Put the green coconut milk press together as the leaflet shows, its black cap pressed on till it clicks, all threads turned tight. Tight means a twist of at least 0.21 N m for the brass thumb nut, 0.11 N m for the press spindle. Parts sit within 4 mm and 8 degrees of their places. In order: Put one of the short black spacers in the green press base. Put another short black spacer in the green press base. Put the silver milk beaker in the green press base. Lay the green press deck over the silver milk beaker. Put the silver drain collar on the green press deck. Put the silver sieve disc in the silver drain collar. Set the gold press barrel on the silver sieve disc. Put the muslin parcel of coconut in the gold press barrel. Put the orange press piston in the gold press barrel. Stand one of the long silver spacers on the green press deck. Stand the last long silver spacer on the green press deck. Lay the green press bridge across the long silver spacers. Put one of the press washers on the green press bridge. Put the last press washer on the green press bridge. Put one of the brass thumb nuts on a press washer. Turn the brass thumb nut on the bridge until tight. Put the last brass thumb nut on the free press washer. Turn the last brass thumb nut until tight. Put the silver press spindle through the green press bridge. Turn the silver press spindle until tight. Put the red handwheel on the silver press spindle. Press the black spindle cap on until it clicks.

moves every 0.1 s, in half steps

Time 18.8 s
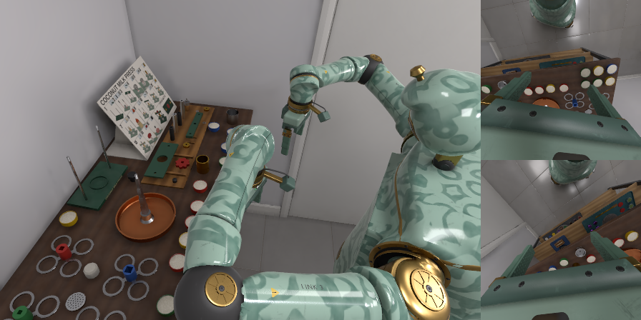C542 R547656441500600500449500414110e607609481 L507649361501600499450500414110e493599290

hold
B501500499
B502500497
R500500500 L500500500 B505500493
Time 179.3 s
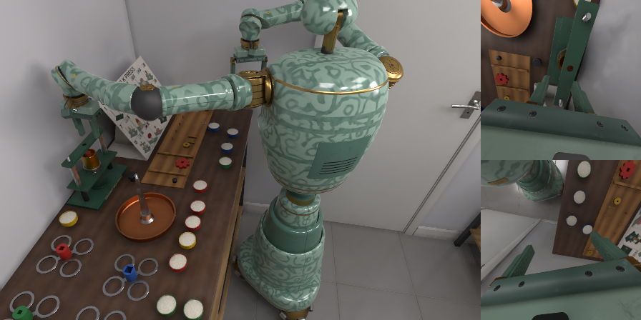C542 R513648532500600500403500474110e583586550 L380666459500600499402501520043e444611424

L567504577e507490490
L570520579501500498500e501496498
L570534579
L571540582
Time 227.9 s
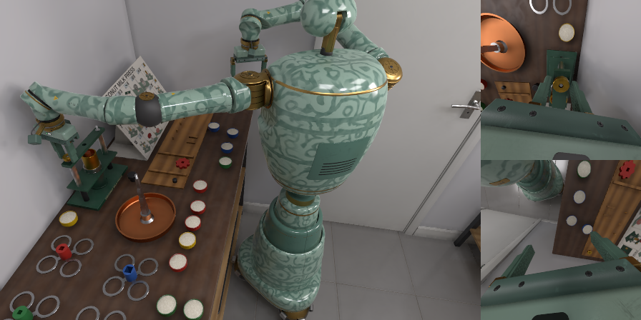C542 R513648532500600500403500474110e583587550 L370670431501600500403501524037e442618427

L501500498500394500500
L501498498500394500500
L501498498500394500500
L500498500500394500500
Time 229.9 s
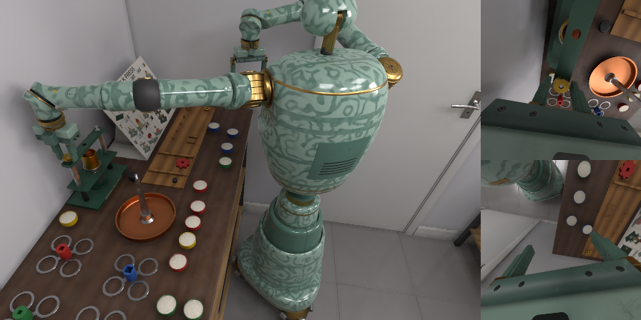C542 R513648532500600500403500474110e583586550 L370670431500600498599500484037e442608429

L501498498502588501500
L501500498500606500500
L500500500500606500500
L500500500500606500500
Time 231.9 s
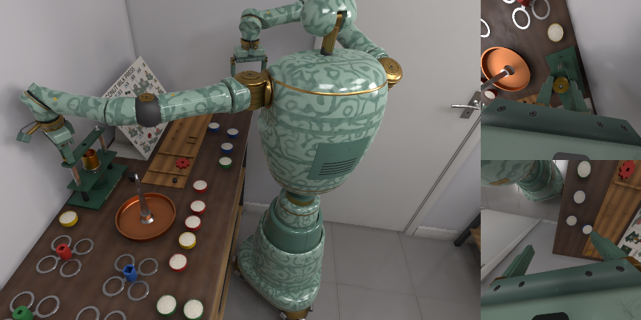C542 R513648532500600500403500474110e583587550 L370671431502600500434501575029e441620428

hold
hold
L500498500500500500500
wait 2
L500498500500500500510
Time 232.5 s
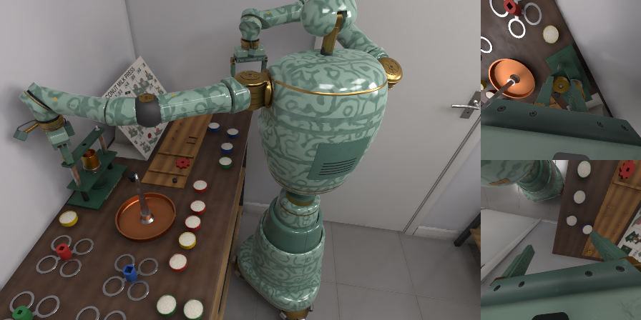C542 R513648532500600500403500474110e583587550 L370671431503600500442501581029e441620429

L500498500500500500508
hold
hold
L503500500500492500500
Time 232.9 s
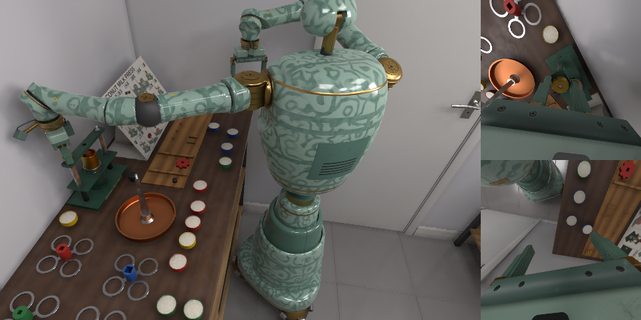C542 R513648532500600500403500474110e583587550 L370670431503600500442501581037e441620429

L503500500500456500500
L501498498500418500500
L500498500500398500500
L500498500500394500500
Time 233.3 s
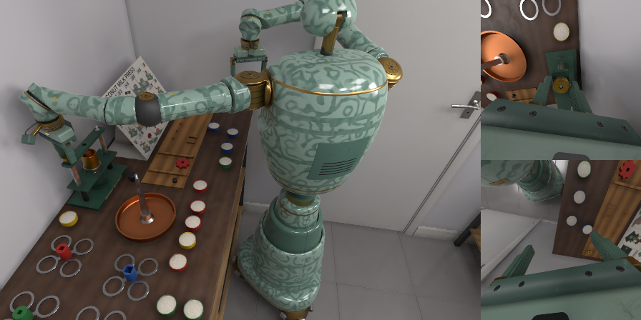C542 R513648532500600500403500474110e583587550 L370670431502600501414501552037e441619428

L500498500500394500500
L500500500500394500500
L502500501500392500500e503496492
L500498500500392500500
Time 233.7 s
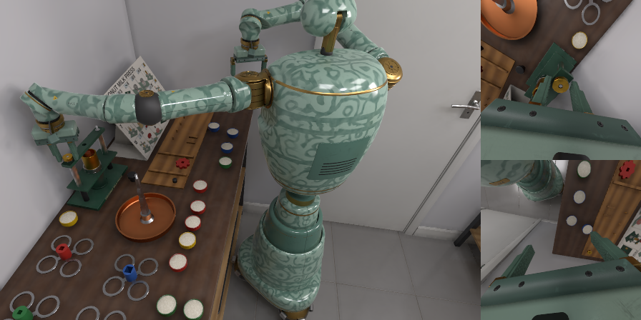C542 R513648532500600500403500474110e583587550 L370671431501600501406501466037e442617427

L501498498500394500500
L501500498500394500500
L500500500500394500500
L500498500500394500500
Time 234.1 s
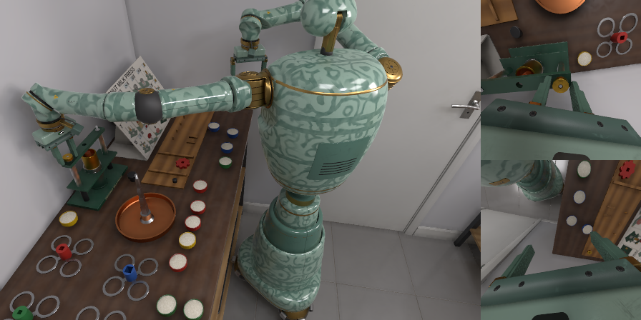C542 R513648532500600500403500474110e583587550 L370671431499600501457500410037e443615426

L500498500500394500500
L501498498500394500500
L501498498500394500500
L503498500502394501500
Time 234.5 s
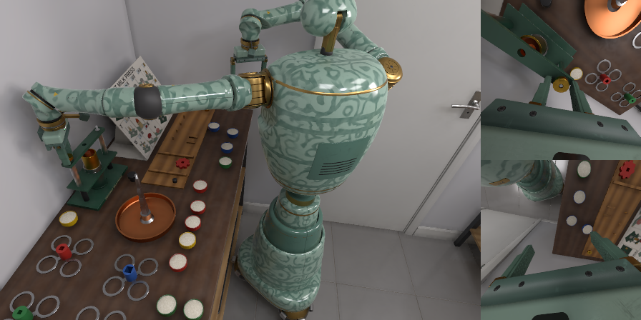C542 R513648532500600500403500474110e583587550 L370670431499600499534500406037e443611427

L503500500502394501500
L501500498500394500500
L500498500500392500500
L500498500500400500500
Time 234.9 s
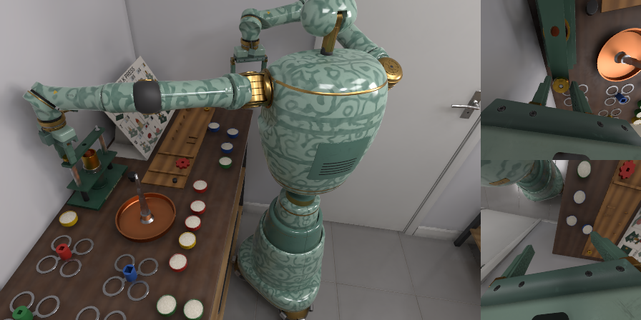C542 R513648532500600500403500474110e583587550 L370670431499600498590500457037e442608428

L501498498500438500500
L502500501500478500500
hold
hold
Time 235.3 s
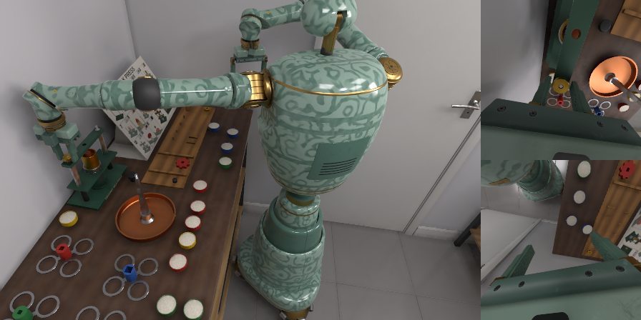C542 R513648532500600500403500474110e583587550 L370671431500600498599500484037e442608429

L501498498502544501479
L501498498502588501500
L501498498500606500500
L500500500500606500500e502520491
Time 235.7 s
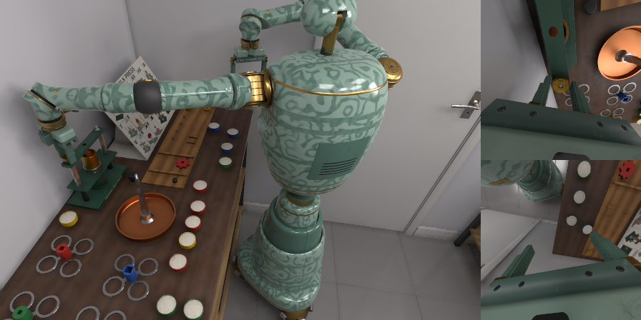C542 R513648532500600500403500474110e583587550 L370670431499600499578500438037e443609427

L499500502500606500500
L500500500500606500500
L500500500500606500500
L502500501500606500500
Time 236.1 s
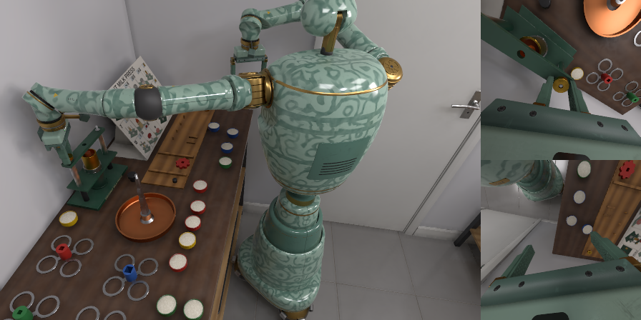C542 R513648532500600500403500474110e583587550 L370671431499600500512501401029e443613426

L502500501500606500500
L502500501500606500500
L502500501502606501500
L502498501502606501500
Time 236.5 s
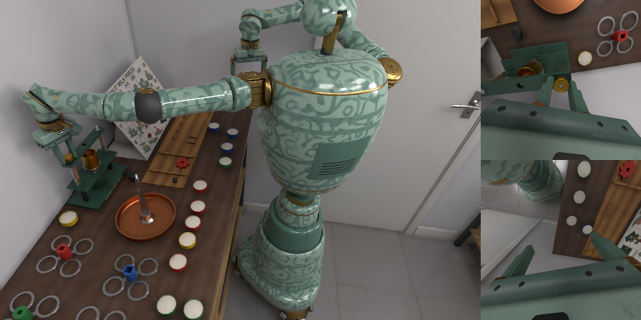C542 R513648532500600500403500474110e583587550 L370671431500600501446501416029e442615426

L502498501500606500500
L503498500500606500500
L501498498502608501500
L501498498502608501500
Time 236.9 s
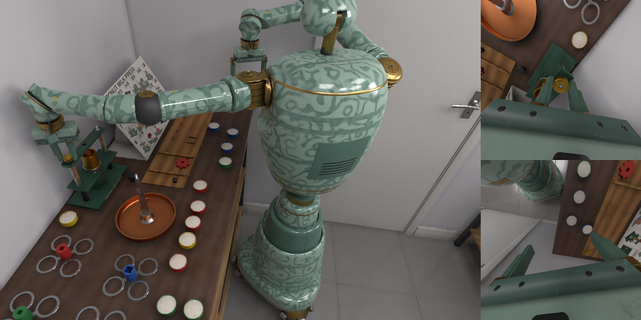C542 R513648532500600500403500474110e583587550 L370671431501600502401502488029e442618427

L501498498500606500500
L501498498500606500500
L501498498500606500500
L501498498500600500500
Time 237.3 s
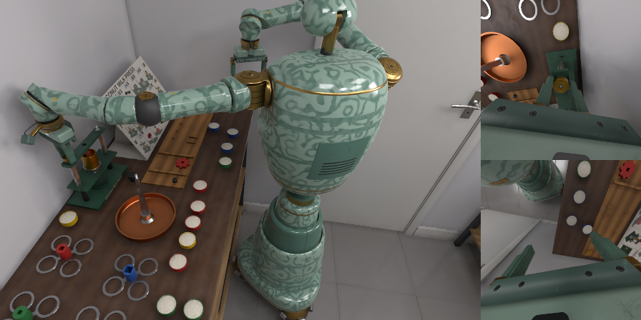C542 R513648532500600500403500474110e583586550 L370671431503600501421502562029e441619429

L501498498500564500500
hold
hold
hold
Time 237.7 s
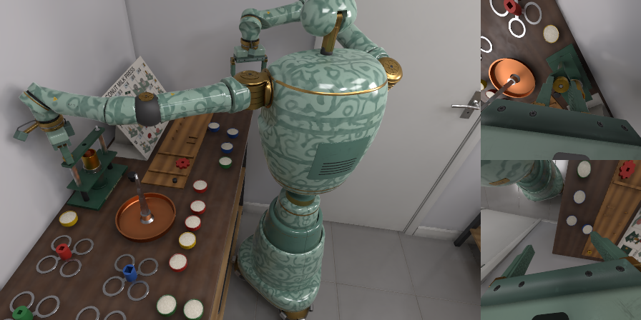C542 R513648532500600500403500474110e583586550 L370671431503600500442502581029e441620429

L500498500502500501510
L500498500502500501508
L500498500500500500500
hold
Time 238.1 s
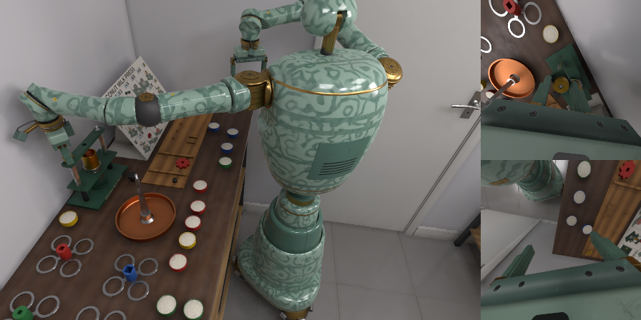C542 R513648532500600500403500474110e583587550 L370671431503600501442501581037e441620429

L502500501500476500500e498506499
L502500501500434500500
L501500498500406500500
L501498498500396500500
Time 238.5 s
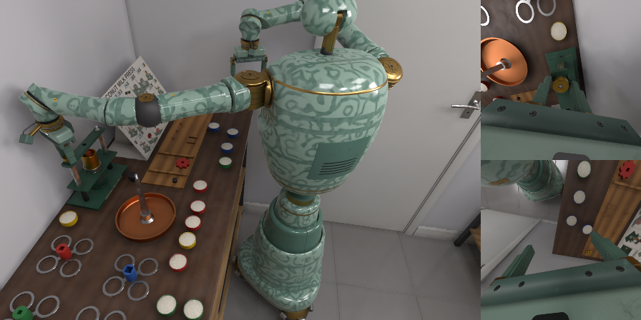C542 R513648532500600500403500474110e583586550 L370671431502600501414501552037e441620428

L500498500500392500500
L500498500500392500500
L500500500500394500500
L501500498500394500500
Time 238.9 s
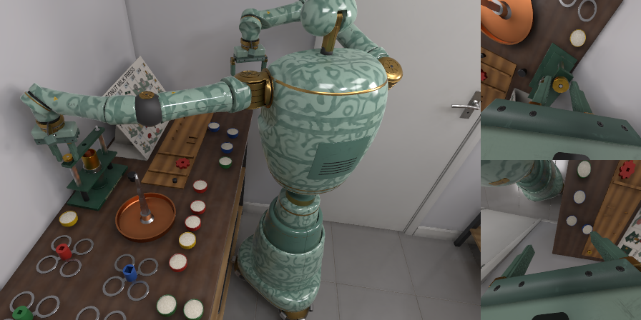C542 R513648532500600500403500474110e583586550 L370671431500600502403501475037e442617426

L501498498500394500500
L500498500501394498500
L500498500501394498500
L500498500500394500500
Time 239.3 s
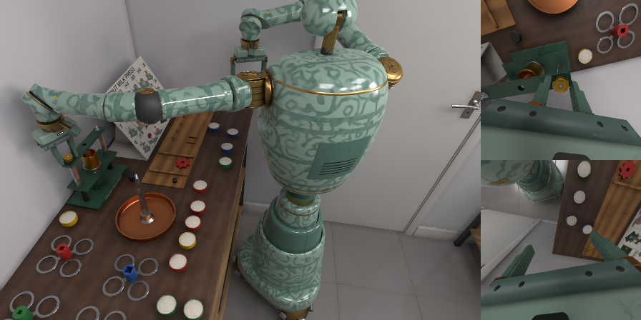C542 R513648532500600500403500474110e583586550 L370671431499600502449501414037e443615426

L500498500500394500500e501494498
L501500498500394500500
L501500498500394500500
L501498498500394500500
